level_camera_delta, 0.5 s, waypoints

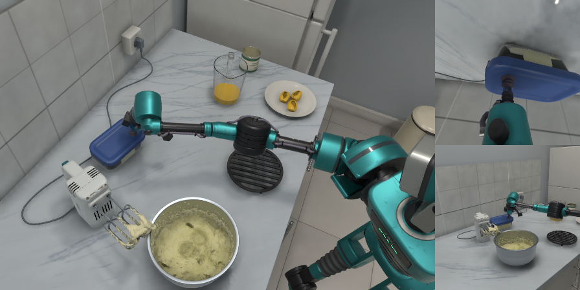R -185 824 699, -36 90 25, -15 20 -97, 0. Camera 892, 8 77 63, 100 -10 0

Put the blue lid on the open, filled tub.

R498505502500499500540
